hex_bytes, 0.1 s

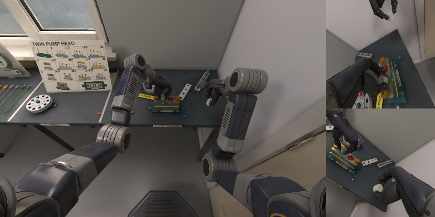R 206 442 390, 0 100 0, -1 0 100, 18, tips 15 30 124, 24 62 126, 6 63 125, -10 43 56, -22 41 51. L -1 525 494, 0 100 -1, -95 -1 -30, 18, tips 15 -29 124, 24 -62 126, 7 -63 125, -9 -41 58, -21 -40 53. Base. Head 0 52. Camera 636, 0 79 61, 100 0 0

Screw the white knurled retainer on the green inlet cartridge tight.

800800800800800800F848008008008008008008008008008008008008008008008007F68027F37FF7C0D138028338008007E48018007E5800800800800800800800800800800800800
